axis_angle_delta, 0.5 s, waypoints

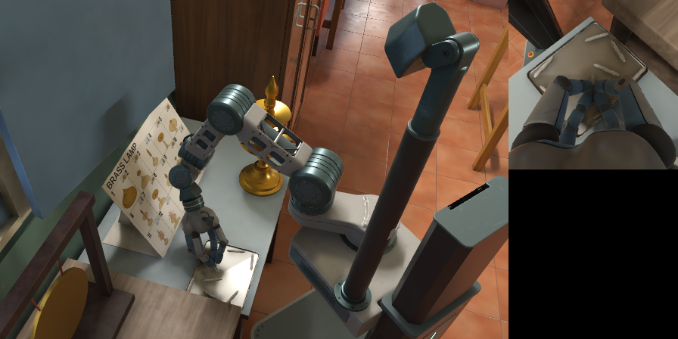R 297 340 26, -63 2 -78, 56 70 -45, 12, tips 0 -17 158, 17 0 157, 0 15 157, -15 0 156. Base. Camera -376 748 1217, 55 -43 -72, -56 -83 7

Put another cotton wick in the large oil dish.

position: 0.0 0.0 -0.2; rotation: -0.45 -0.79 -0.41 0.1; gripper: 0.0; index: 0.0 0.0 0.0; middle: 0.0 -1.1 -0.6; ring: 1.1 0.0 -0.6
